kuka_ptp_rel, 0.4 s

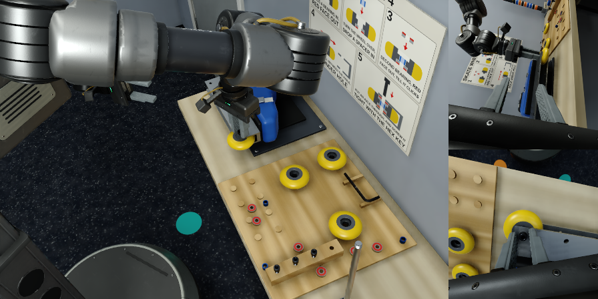R joints 60 45 -88 103 -74 -25 158, 427 -306 830, 0 0 -100, 24 97 0, 21. L joints 47 25 -117 83 33 25 -37, 410 -40 882, 13 -99 0, 0 0 -100, 46. Torso joints 839. Camera -185 -747 1605, 52 43 -74, 51 -85 -13

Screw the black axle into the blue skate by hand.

R: PTP_REL {A1 0.88, A2 -0.02, A3 -1.45, A4 0.34, A5 0.65, A6 0.29, A7 -18.09}
R: GRIP(26.6)
